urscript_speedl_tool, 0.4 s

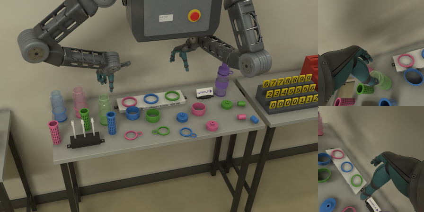R 121 941 1547, 0 100 0, -62 -1 79, 96, tips 15 -12 123, 24 105 124, 6 106 125, -10 40 66. L -240 987 1413, 0 100 1, 56 0 -83, 63, tips 15 -10 125, 23 -88 126, 6 -87 125, -10 -40 65. Base. Camera 1213, 1 62 79, 100 -1 0

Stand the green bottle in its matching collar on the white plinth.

speedl(in_tool([0.000, 0.000, 0.000, 0.00, 0.00, 0.00]), a=5) # right
rq_move(0) # right
set_thumb([0.000, 0.000, 0.000]) # right
set_index([0.000, 0.000, 0.000]) # right
set_middle([0.000, 0.000, 0.000]) # right
set_ring([0.000, 0.000, 0.000]) # right
speedl(in_tool([-0.045, -0.005, 0.051, -0.01, 0.01, -0.15]), a=5) # left
rq_move(60) # left
set_thumb([0.000, 0.041, 0.000]) # left
set_index([0.002, -0.020, -0.002]) # left
set_middle([0.002, -0.022, 0.003]) # left
set_ring([0.000, 0.001, 0.006]) # left
set_base([0.000, 0.000, 0.000])
